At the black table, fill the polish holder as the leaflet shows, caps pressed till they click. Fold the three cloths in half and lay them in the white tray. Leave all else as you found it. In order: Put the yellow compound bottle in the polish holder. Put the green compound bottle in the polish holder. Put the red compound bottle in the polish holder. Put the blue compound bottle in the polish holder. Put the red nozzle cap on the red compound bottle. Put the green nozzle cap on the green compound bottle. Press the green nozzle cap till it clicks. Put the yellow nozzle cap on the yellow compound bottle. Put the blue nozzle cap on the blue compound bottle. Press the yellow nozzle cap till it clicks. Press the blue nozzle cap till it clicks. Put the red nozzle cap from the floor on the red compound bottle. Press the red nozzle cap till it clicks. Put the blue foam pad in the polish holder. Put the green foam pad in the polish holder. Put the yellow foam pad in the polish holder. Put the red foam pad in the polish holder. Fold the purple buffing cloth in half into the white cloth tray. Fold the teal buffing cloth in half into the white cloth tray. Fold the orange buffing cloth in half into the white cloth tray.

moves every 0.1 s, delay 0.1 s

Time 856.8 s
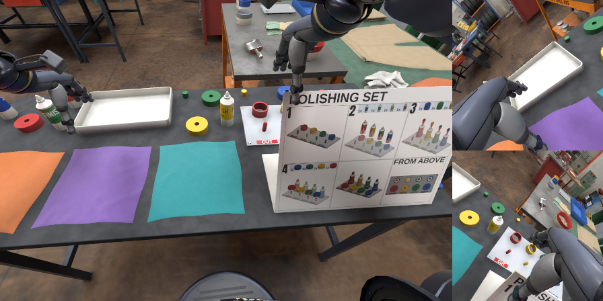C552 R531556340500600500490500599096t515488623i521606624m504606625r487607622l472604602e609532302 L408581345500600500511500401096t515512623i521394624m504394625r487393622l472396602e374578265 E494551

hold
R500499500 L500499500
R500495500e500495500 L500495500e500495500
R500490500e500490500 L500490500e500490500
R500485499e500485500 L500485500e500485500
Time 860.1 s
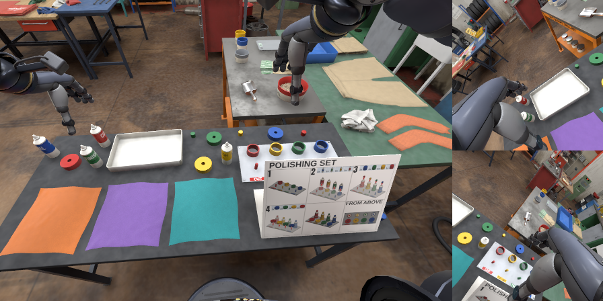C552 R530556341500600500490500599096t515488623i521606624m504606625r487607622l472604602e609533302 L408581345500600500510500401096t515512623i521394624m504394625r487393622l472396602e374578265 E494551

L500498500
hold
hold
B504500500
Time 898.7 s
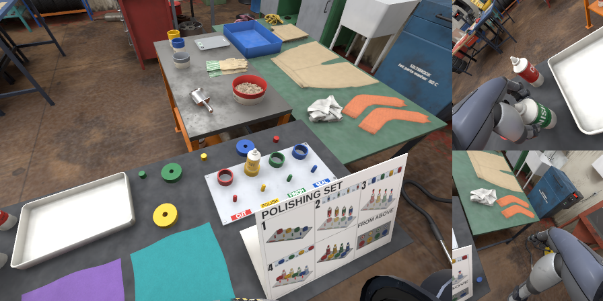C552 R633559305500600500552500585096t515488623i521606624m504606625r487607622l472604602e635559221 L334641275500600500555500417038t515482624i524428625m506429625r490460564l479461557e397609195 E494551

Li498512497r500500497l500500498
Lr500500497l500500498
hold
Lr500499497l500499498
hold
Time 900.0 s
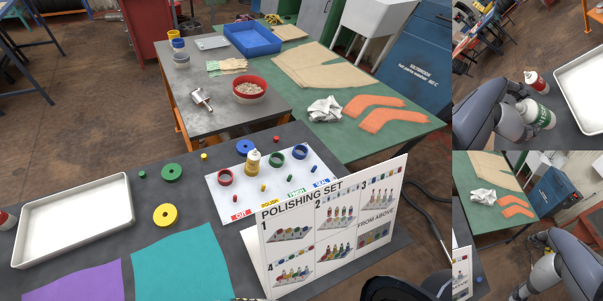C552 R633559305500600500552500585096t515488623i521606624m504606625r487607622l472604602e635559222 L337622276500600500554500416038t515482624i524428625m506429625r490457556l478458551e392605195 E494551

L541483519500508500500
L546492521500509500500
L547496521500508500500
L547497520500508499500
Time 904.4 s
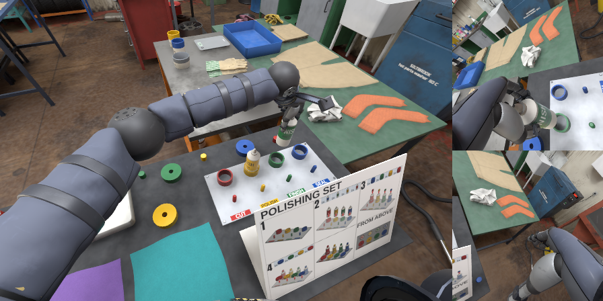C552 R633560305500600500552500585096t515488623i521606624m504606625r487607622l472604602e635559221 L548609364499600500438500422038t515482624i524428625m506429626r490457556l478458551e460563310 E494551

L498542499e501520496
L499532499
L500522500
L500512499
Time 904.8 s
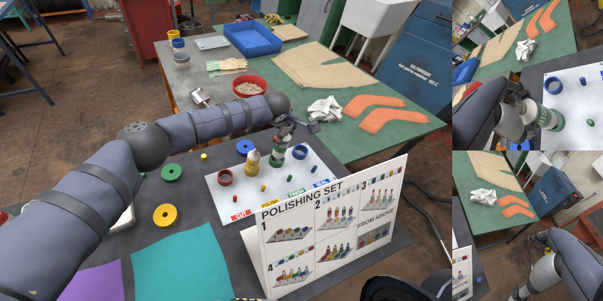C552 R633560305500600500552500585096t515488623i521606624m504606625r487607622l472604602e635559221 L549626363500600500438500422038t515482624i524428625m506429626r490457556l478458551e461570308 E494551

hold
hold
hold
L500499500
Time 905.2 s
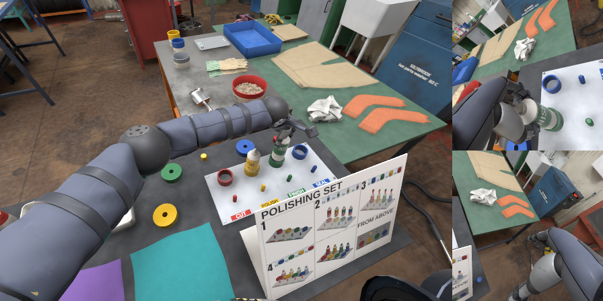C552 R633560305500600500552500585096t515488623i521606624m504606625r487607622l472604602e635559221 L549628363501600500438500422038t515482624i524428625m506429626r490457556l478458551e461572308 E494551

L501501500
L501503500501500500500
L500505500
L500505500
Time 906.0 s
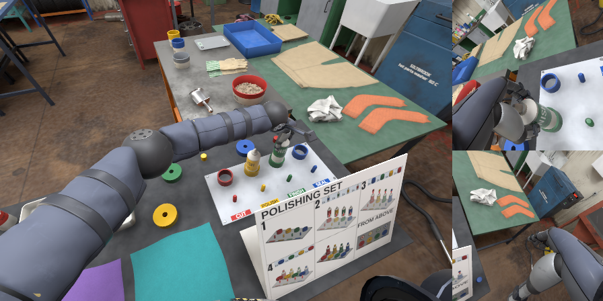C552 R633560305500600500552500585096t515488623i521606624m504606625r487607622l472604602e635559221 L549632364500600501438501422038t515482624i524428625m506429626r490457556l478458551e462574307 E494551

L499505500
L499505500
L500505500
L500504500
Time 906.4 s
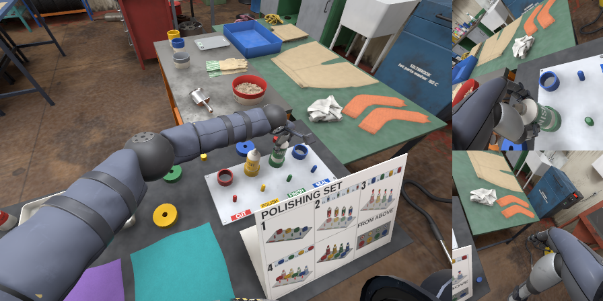C552 R633560305500600500552500585096t515488623i521606624m504606625r487607622l472604602e635559221 L549634364500600501438501422038t515482624i524428625m506429626r490457556l478458551e463575306 E494551

L500504499
L500505499
L500506499
L499505500
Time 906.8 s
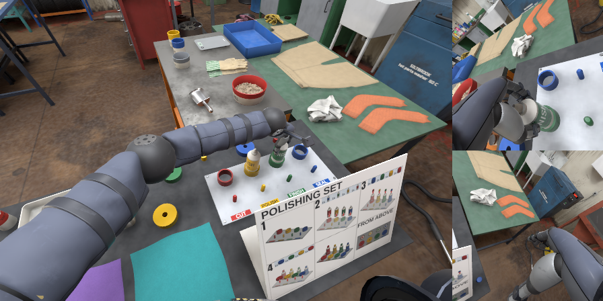C552 R633560305500600500552500585096t515488623i521606624m504606625r487607622l472604602e635559221 L549637364500600501438501422038t515482624i524428625m506429626r490457556l478458551e463576306 E494551

L500504500
hold
hold
hold
L499500500
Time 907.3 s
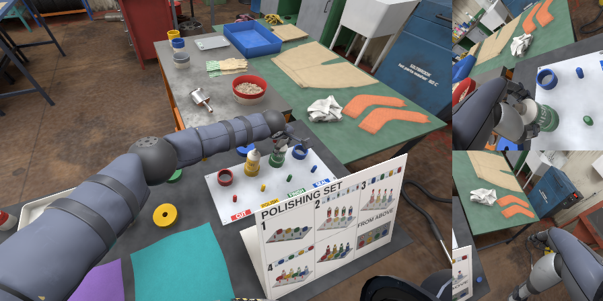C552 R633560305500600500552500585096t515488623i521606624m504606625r487607622l472604602e635559221 L549638364500600501438501422038t515482624i524428625m506429626r490457556l478458551e464577305 E494551

hold
hold
L499501500
hold
hold
L500499500
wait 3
L500500500t501483497i499509498m500508498
Lt500494499i500503499m500503499
Lt500501500i500499500m500499500
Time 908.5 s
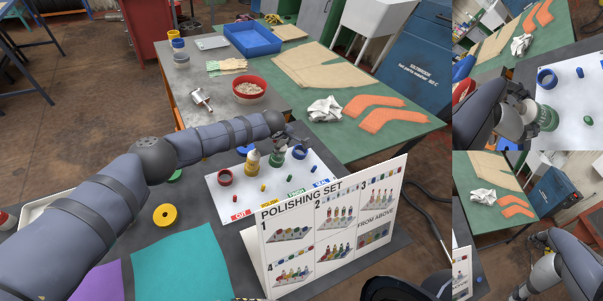C552 R633560305500600500552500585096t515488623i521606624m504606625r487607622l472604602e635559221 L549638364500600501438501422038t515482624i524428625m506429626r490457556l478458551e464577305 E494551

Lt500502500i500498500m500498500
Lt500503500i500497500m500497500
Lt500504500i500496500m500496500
Lt500510500i500488500m500487500r500502504l501502502
Lt500510500i500487500m500486500r500501503l501503504
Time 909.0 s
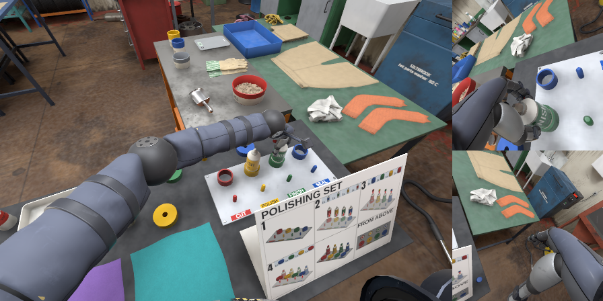C552 R633560305500600500552500585096t515488623i521606624m504606625r487607622l472604602e635559221 L549638364500600501438501422048t514487624i524423625m507424626r490457556l478458551e464577305 E494551

Lr500502507l500501504
Lt501502500r500500504l500501503
Lr500500504
Lr500500502l500500502
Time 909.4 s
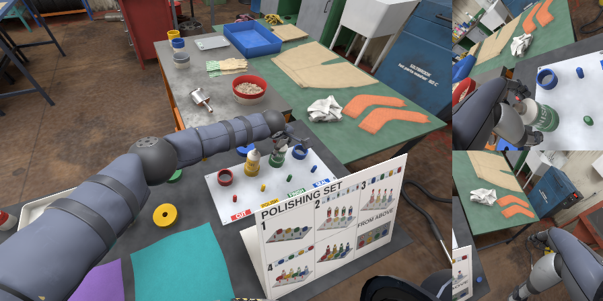C552 R633560305500600500552500585096t515488623i521606624m504606625r487607622l472604602e635559221 L549638364500600501438501422068t515495624i524412625m507411626r490459563l478461556e464578305 E494551

Lr500500502l501500502
Lr500500502
Ll500500502
Lr500501501l500500502
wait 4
L500499499
hold
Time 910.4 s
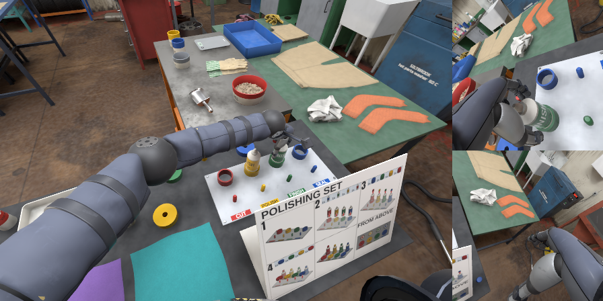C552 R633560305500600500552500585096t515488623i521606624m504606625r487607622l472604602e635559221 L549638364500600501438501422068t515495624i524412625m507411626r490460566l478461559e464578305 E494551

hold
L500500500
hold
L500499500
L500492500
L499483500
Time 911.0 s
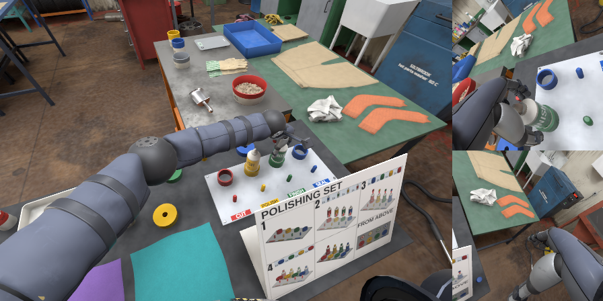C552 R633560305500600500552500585096t515488623i521606624m504606625r487607622l472604602e635559221 L549638364500600501438501422068t515495624i524412625m507411626r490460566l478461559e464577305 E494551

L499472500
L499463499
L498455499
L494453499500499500500e490475509
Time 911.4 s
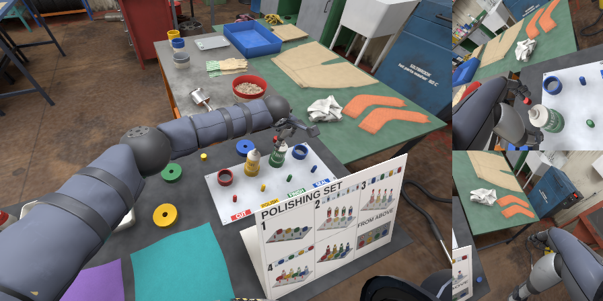C552 R633560305500600500552500585096t515488623i521606624m504606625r487607622l472604602e635559221 L549625364501600501438501422068t515495624i524412625m507411626r490460566l478461559e462573308 E494551

L482459496500497500500e476477509
L467470492500495500500e462480509
L456484489499494500500e454488506
L451495488499493500500e452496502
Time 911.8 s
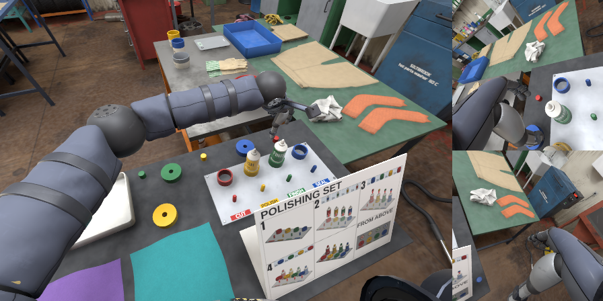C552 R633560305500600500552500585096t515488623i521606624m504606625r487607622l472604602e635559221 L539609361501600502442502418068t515495624i524412625m507411626r490460566l478461559e451563311 E494551

L450501488499493500500
L450502488499493501500
L450502487499493501500
L450502487499492500500e454501489
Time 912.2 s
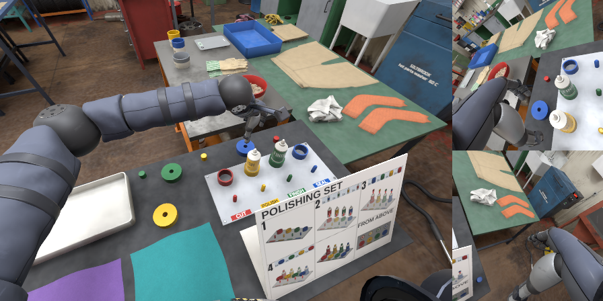C552 R633559305500600500552500585096t515488623i521606624m504606625r487607622l472604602e635559221 L518608356500600501451501413068t515495624i524412625m507411626r490460566l478461559e430562311 E494551

L450502487499492500500e456499487
L450501488500493501500e456499484
L450502488500493501500e457501481
L451501487499493500500e460500479
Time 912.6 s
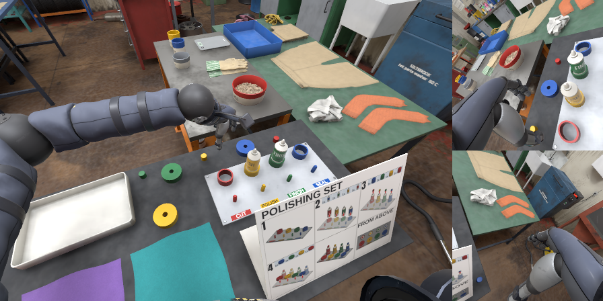C552 R633559305500600500552500585096t515488623i521606624m504606625r487607622l472604602e635559221 L496609351500600501461501408068t515495624i524412625m507411626r490460566l478461559e411563305 E494551

L451501487499493500500e460498476
L451500488499493500500
L451501488499493501500
L451501488500492501500
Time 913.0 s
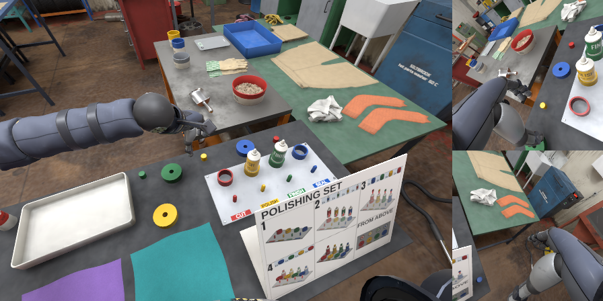C552 R633560305500600500552500585096t515488623i521606624m504606625r487607622l472604602e635559221 L475609345500600501471501404068t515495624i524412625m507411626r490460566l478461559e393563294 E494551

L451500488500492500500
L451500488499493500500e467493464
L451501487499493500500e470492462
L451500488500493500500e473493460
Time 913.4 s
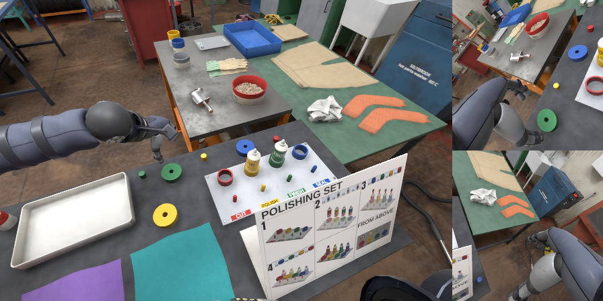C552 R633559305500600500552500585096t515488623i521606624m504606625r487607622l472604602e635559221 L454609340500600500482500402068t515495624i524412625m507411626r490460566l478461559e378561280 E494551

L451500488500493500500
L451501487499493501500
L451501487499492501500
L451500488500492500500
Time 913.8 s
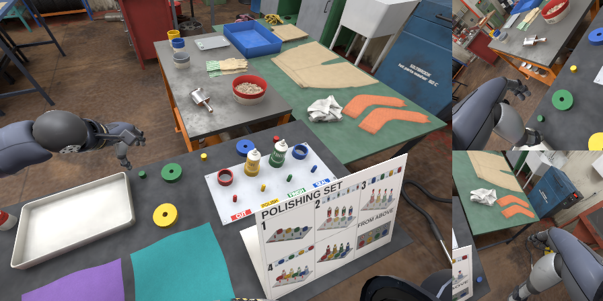C552 R633559305500600500552500585096t515488623i521606624m504606625r487607622l472604602e635559221 L432609334500600500493500400068t515495624i524412625m507411626r490460566l478461559e368559262 E494551

L451500488500492500500
L451500487500492500500
L451500486500492500500
L451500486500492500500
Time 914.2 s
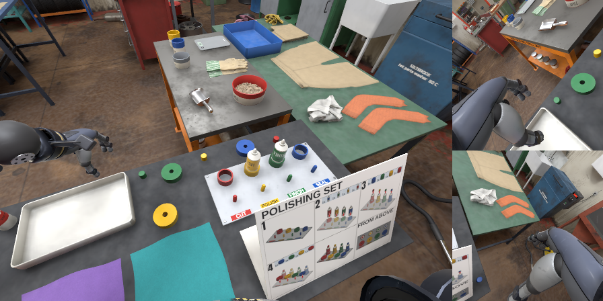C552 R633559305500600500552500585096t515488623i521606624m504606625r487607622l472604602e635559221 L411610328500600500505500400068t515495624i524412625m507411626r490460566l478461559e362555243 E494551

L451500486500492500500
L451500486500491500500
L452500487500491501500
L452500487500492501500
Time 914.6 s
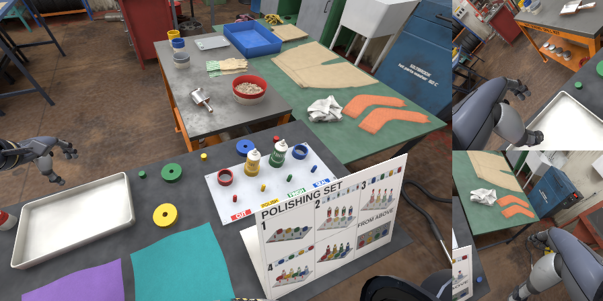C552 R633559305500600500552500585096t515488623i521606624m504606625r487607622l472604602e635559221 L390609322500600500518500402068t515495624i524412625m507411626r490460566l478461559e361551226 E494551

L451500486500492500500
L451500486500491500500e502496477
L451500486500491500500
L451499487500492500500
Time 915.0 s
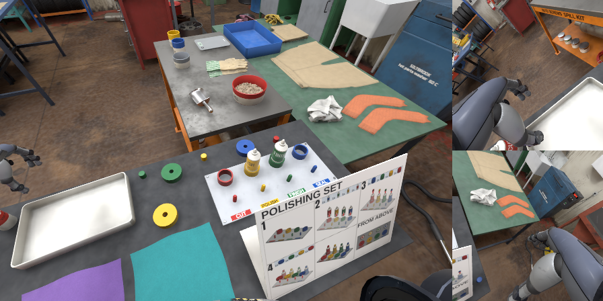C552 R633559305500600500552500585096t515488623i521606624m504606625r487607622l472604602e635559221 L369610316500600500530500405068t515495624i524412625m507411626r490460566l478461559e362548215 E494551

L451500486499492500500
L452500486500492500500
L452500487500492501500
L451500486500491501500
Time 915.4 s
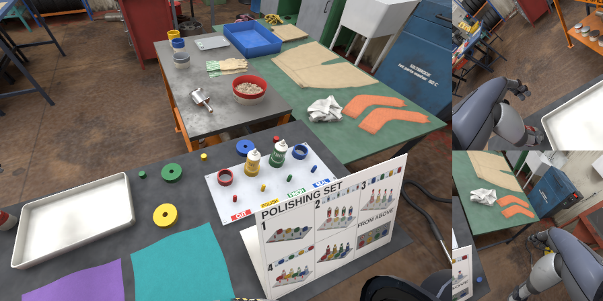C552 R633560305500600500552500585096t515488623i521606624m504606625r487607622l472604602e635559221 L347610310500600500542500409068t515495624i524412625m507411626r490460566l478461559e364547209 E494551

L451501486500491500500
L453504487500492500500e500503499
L463514490500494501500
L475522494500496501500
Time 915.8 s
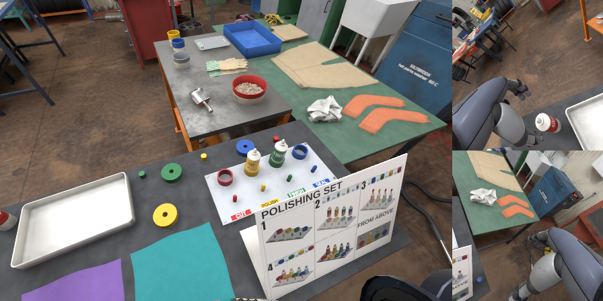C552 R633559305500600500552500585096t515488623i521606624m504606625r487607622l472604602e635559221 L327611304500600500553500415068t515495624i524412625m507411626r490460566l478461559e364546209 E494551

L488524497
L496521498500499500500
L500512499
hold
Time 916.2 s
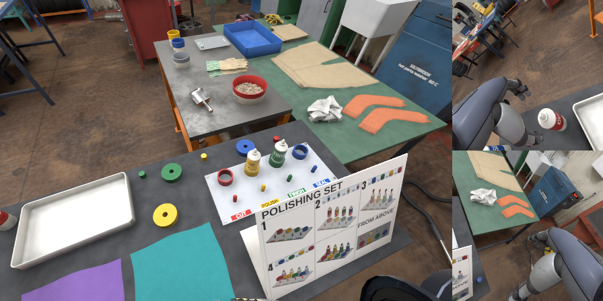C552 R633559305500600500552500585096t515488623i521606624m504606625r487607622l472604602e635559221 L322620303500600500555500416068t515495624i524412625m507411626r490460566l478461559e363547211 E494551

hold
L501503500
L501508500
L501513500
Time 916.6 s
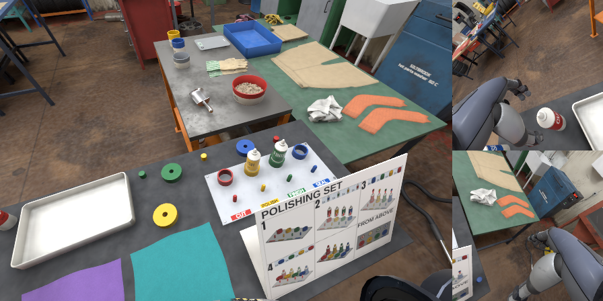C552 R633559305500600500552500585096t515488623i521606624m504606625r487607622l472604602e635559221 L322622303500600500555500416068t515495624i524412625m507411626r490460566l478461559e363547212 E494551

L501515500
L501518500
L501520500
L500521500
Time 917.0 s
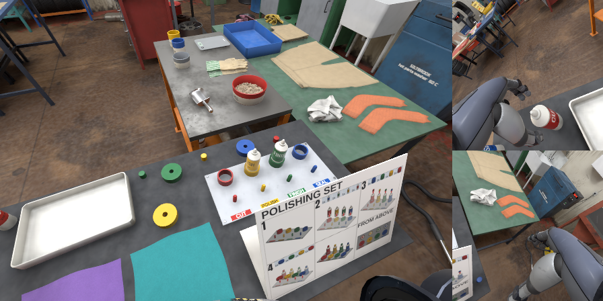C552 R633559305500600500552500585096t515488623i521606624m504606625r487607622l472604602e635559221 L323629303500600500555500416068t515495624i524412625m507411626r490460566l478461559e363548214 E494551

L500521500
L500520500
L500517500
L500513499
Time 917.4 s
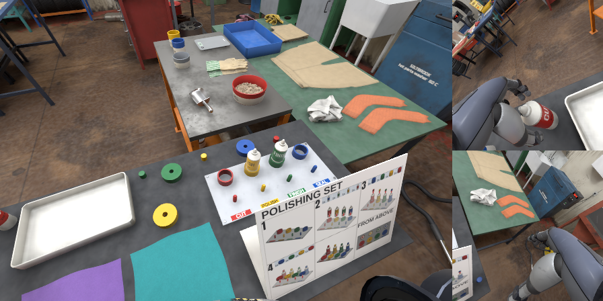C552 R633559305500600500552500585096t515488623i521606624m504606625r487607622l472604602e635559221 L323637303500600500555500416068t515495624i524412625m507411626r490460566l478461559e362550218 E494551

L500508500
L500504500
hold
hold
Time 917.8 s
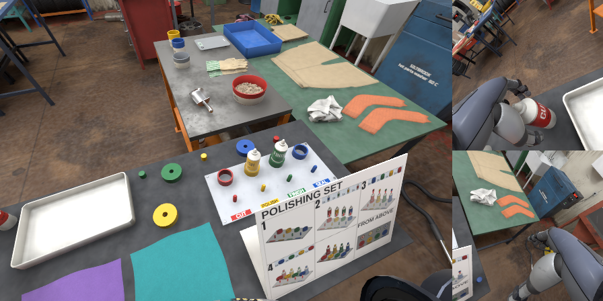C552 R633559305500600500552500585096t515488623i521606624m504606625r487607622l472604602e635559221 L323641303500600500555500416068t515495624i524412625m507411626r490460566l478461559e362550219 E494551

L500500500
Lt500496500i499505500m500504500
Lt500495500m500505500
Li500505500m500505500
Lt500496500i500505500m500505500
Lt499496500i500505500m500506500
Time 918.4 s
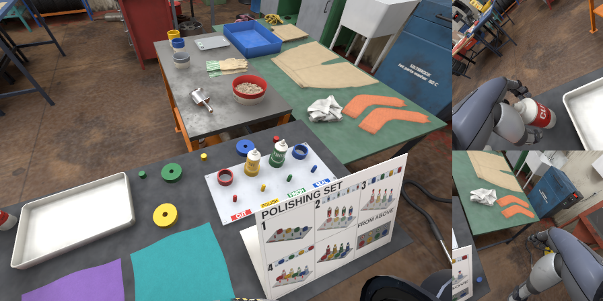C552 R633559305500600500552500585096t515488623i521606624m504606625r487607622l472604602e635559221 L323641303500600500555500416059t516491624i523416625m507416626r490460566l478461559e362550219 E494551

Lt499496500i500505500m500506499
Lt500496500i500505500m500506499
Lt500496500i500505500m500506500
Lt500496500i500505500
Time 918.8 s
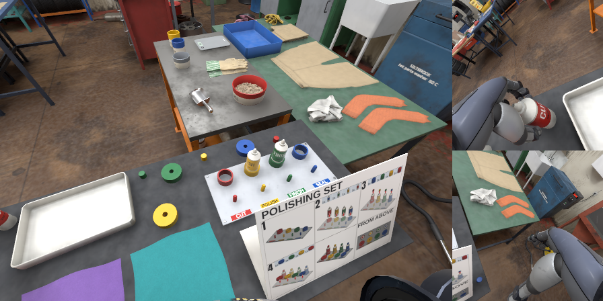C552 R633559305500600500552500585096t515488623i521606624m504606625r487607622l472604602e635559221 L323641303500600500555500416048t515486624i524423625m506423625r490460566l478461559e362550219 E494551

Lt500496500i500505500m500505500
Lt500496500i500502500m500501500
Lt501493499i500503499m500503499
Lt501484497i499506499m500507498r500500497l501500497
Lt502478495i499510498m499510497
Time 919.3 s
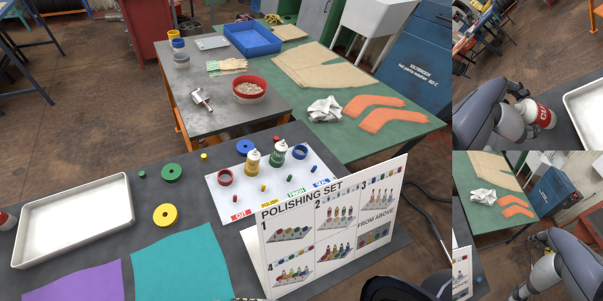C552 R633559305500600500552500585096t515488623i521606624m504606625r487607622l472604602e635559221 L323641303500600500555500416041t515483625i524427625m506427625r490460566l478461559e362550219 E494551

Lr500500497
Lt501478495i499512497m500512496r500500497l501500498
Ll501500498
Lr500500497l500500498
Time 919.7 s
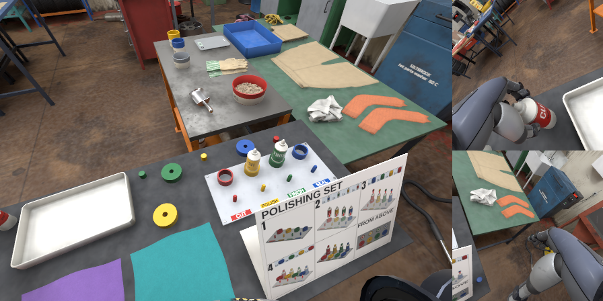C552 R633559305500600500552500585096t515488623i521606624m504606625r487607622l472604602e635559221 L323641303500600500555500416038t515481624i524427625m506428625r490460562l479461556e362550219 E494551

Lr500500497l500500498
hold
Li498511498r500499497l500499498
hold
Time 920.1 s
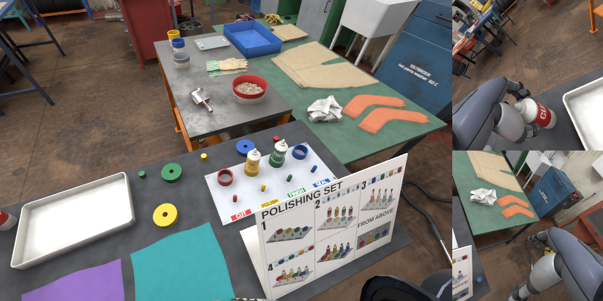C552 R633559305500600500552500585096t515488623i521606624m504606625r487607622l472604602e635559221 L323641303500600500555500416038t515481624i524428625m507428625r490460559l479461553e362550220 E494551

hold
L500491500r499499499l500499499
L500481500
L500470500
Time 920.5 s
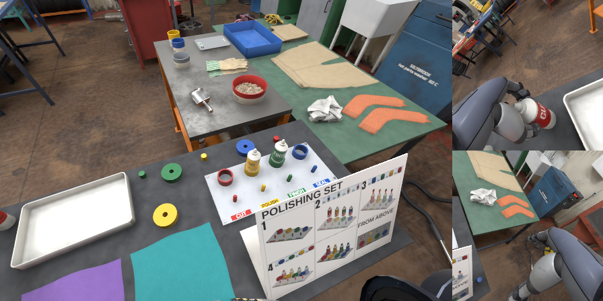C552 R633559305500600500552500585096t515488623i521606624m504606625r487607622l472604602e635559221 L323639303500600500555500416038t515481624i524428625m507428625r490459557l478459552e362550219 E494551

L503462501r500498499l500499499
L509458502500501500500
L519459505500503500500e503497484
L531471509500505500500e503499488
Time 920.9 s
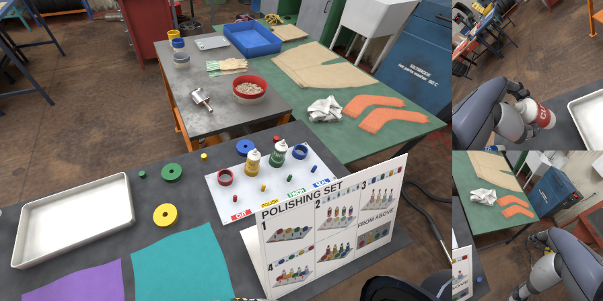C552 R633559305500600500552500585096t515488623i521606624m504606625r487607622l472604602e635559221 L325623304500600500554500416038t515481624i523428625m507428625r490457556l478458551e363547213 E494551

L542484513500507500500e501500495
L547495514500508500500
L548498514500508500500
L548501513499508500500
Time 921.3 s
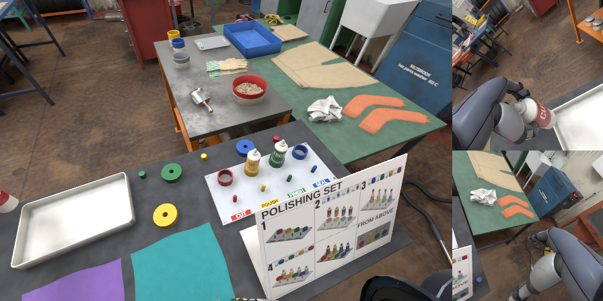C552 R633560305500600500552500585096t515488623i521606624m504606625r487607622l472604602e635559221 L343617309499600500545501411038t515481624i523428625m507428625r490457556l478458551e364547210 E494551

L548500514500509499500
L548499514500509499500
L548499514500508500500
L548500514500508500500
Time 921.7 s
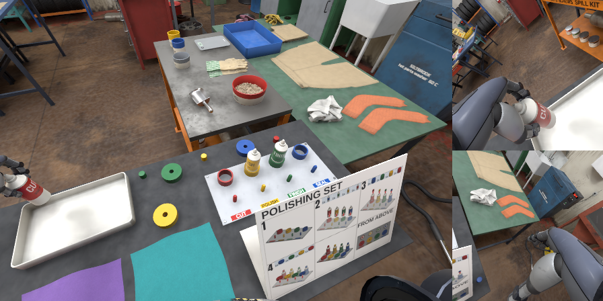C552 R633560305500600500552500585096t515488623i521606624m504606625r487607622l472604602e635559221 L364617315499600500533500406038t515481624i523428625m507428625r490457556l478458551e363548214 E494551

L548500514500508499500
L548500513500508499500
L548500513500509500500
L548499514500509500500
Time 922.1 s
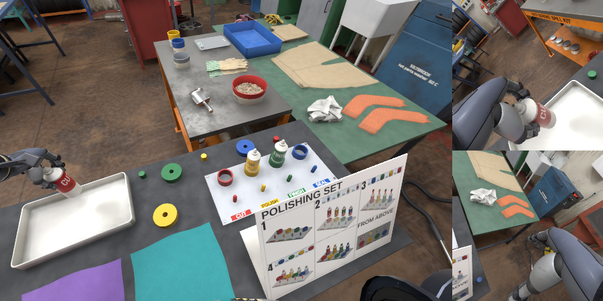C552 R633560305500600500552500585096t515488623i521606624m504606625r487607622l472604602e635559221 L385617321500600500522500402038t515481624i523428625m507428625r490457556l478458551e362550222 E494551

L547499514500508500500
L547500514500508500500
L548500513500508499500e503508536
L548499513500508499500e506506539
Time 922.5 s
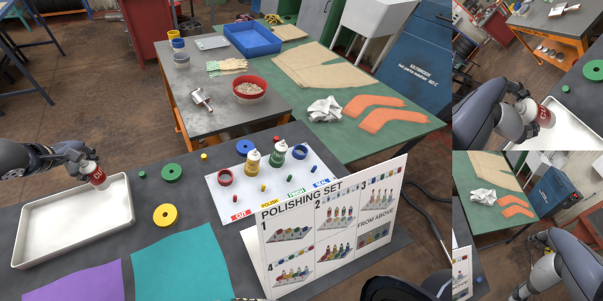C552 R633560305500600500552500585096t515488623i521606624m504606625r487607622l472604602e635559221 L405617327500600500509500400038t515481624i523428625m507428625r490457556l478458551e361555235 E494551

L548498513500508500500
L548500512500509500500
L548500511500509500500
L548500509500510500500
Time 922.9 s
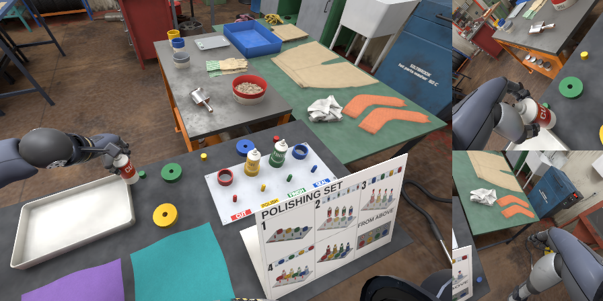C552 R633559305500600500552500585096t515488623i521606624m504606625r487607622l472604602e635559221 L426617333500600500496500400038t515481624i523428625m507428625r490457556l478458551e364558252 E494551

L549499508500510500500
L549499507500510500500
L549500507500510500500e522505538
L549500507500510499500e525504537
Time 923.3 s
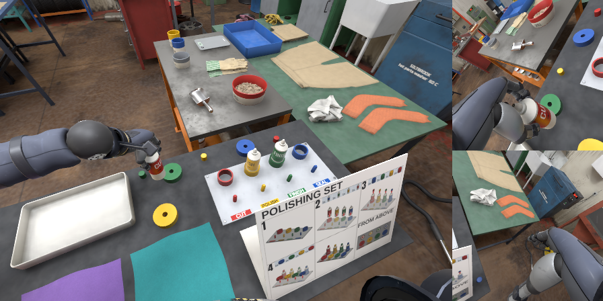C552 R633559305500600500552500585096t515488623i521606624m504606625r487607622l472604602e635559221 L447617336499600500482499402038t515481624i523428625m507428625r490457556l478458551e372562269 E494551

L549499507501510499500e527504535
L549499507501510500500
L549499507500510500500
L549499507500510500500
